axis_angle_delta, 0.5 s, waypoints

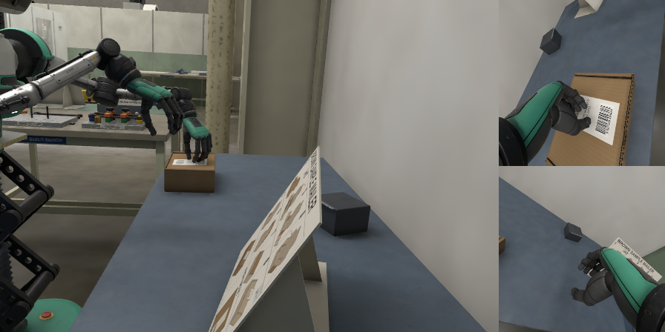R 556 -202 1047, 16 1 -99, 98 -14 16, 40, tips 15 19 124, 21 74 125, 4 74 125, -12 75 121, -27 77 109. L 609 136 892, -7 8 -99, -70 71 11, 18, tips 15 -29 125, 21 -61 125, 4 -64 125, -13 -65 121, -28 -67 110. Base. Camera 691 -1226 1232, 8 96 -26, 100 -7 6

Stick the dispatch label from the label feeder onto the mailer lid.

right position: 1.7 -6.6 2.4; rotation: 0.15 0.82 -0.55 7.1; gripper: 4.0; thumb: 0.0 0.0 0.0; little: 0.0 0.0 0.0
left position: 0.1 2.3 4.8; rotation: -0.15 -0.22 0.96 9.0; gripper: 2.5; thumb: -0.1 0.0 0.0; index: 0.0 -0.7 0.1; middle: 0.0 -0.2 0.1; ring: 0.0 -0.2 0.0; little: 0.0 0.0 0.0
base: 0.0 0.0 0.0
